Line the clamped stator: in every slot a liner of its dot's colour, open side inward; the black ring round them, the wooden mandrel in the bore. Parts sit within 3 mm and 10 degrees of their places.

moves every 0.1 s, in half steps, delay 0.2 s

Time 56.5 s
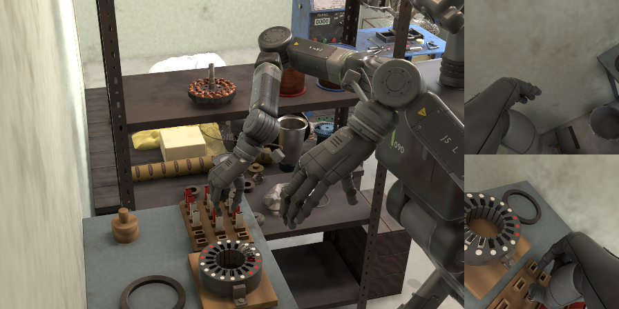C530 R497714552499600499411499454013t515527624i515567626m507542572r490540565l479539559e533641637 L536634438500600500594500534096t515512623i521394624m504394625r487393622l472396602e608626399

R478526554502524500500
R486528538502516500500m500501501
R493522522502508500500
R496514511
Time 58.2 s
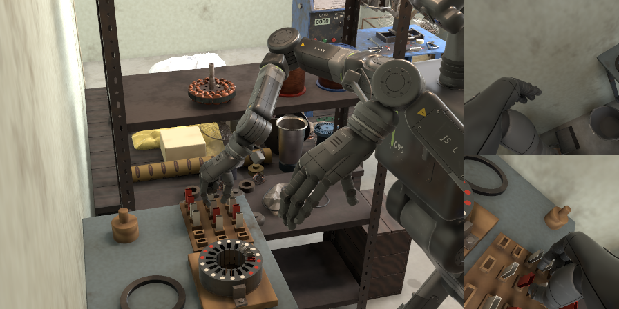C530 R490721568500600500403500475013t515527624i515567626m507544574r491540566l479539560e540644644 L536634438500600500594500534096t515512623i521394624m504394625r487393622l472396602e608626399

R502536498t500505500i500494500
R500520500
R500508500t500501500
Rt500505499i501493498m500500499r500501499l500500499
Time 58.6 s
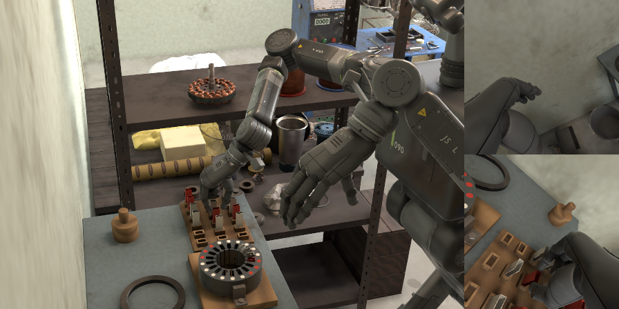C530 R490727568500600500403500475010t515529624i515564626m507544574r491540566l479539560e538645642 L536634438500600500594500534096t515512623i521394624m504394625r487393622l472396602e608626399

Rt501510497i502489496m500500497r500500497l500500497
Ri502490497l501500497
Rt501510497m500500497r500500497
R502490500m500500497r500500497l501501497
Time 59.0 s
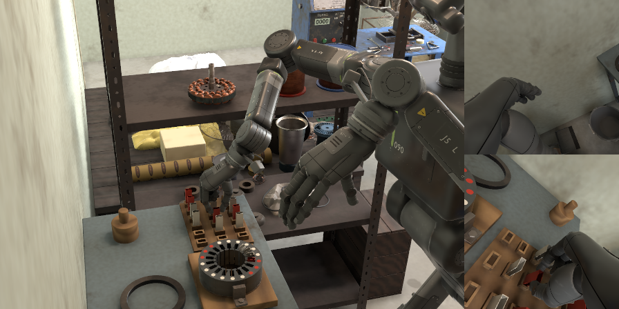C530 R490728568500600500403500475005t515531624i516560625m507544573r491540565l479539558e538645642 L536634438500600500594500534096t515512623i521394624m504394625r487393622l472396602e608626399

R502478500m500500497
R502458500m500500497r499500497l500500498
R502434500m500500497r499500497l500500498
R502424500500494498500
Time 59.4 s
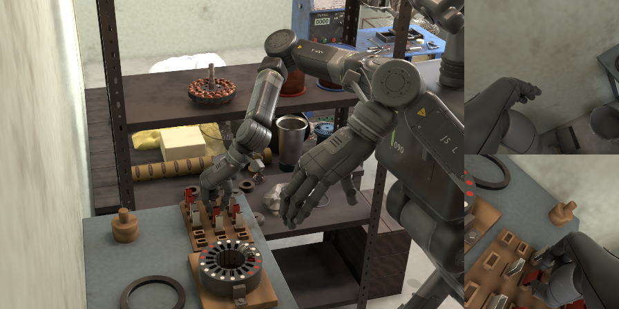C530 R490726568500600500403500475005t515532624i516560625m507544569r491540561l479540555e538645642 L536634438500600500594500534096t515512623i521394624m504394625r487393622l472396602e608626399

R502428500497482497500t501508498m500500497r500501498l500501498
R506438488497462495500
R511444467494436491500
R519456440493416489500i501491497m500501498r500501499l500501499e487478489 Le500500500
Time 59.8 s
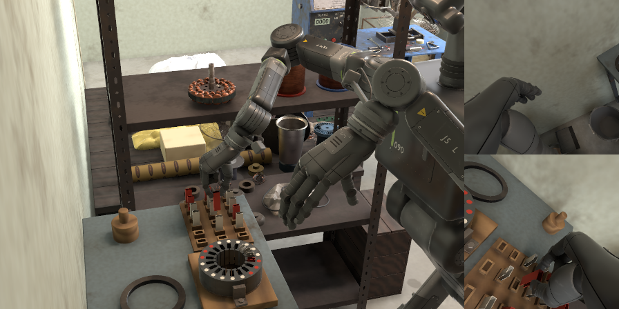C530 R491713568501600500405501470005t515532624i516560625m507544566r490540558l479540553e542641646 L536634438500600500594500534096t515512623i521394624m504394625r487393622l472396602e608626399

R523474419495406487500
R528490405497402486500
R530500399500400484500r500501499
R532500396502398483500
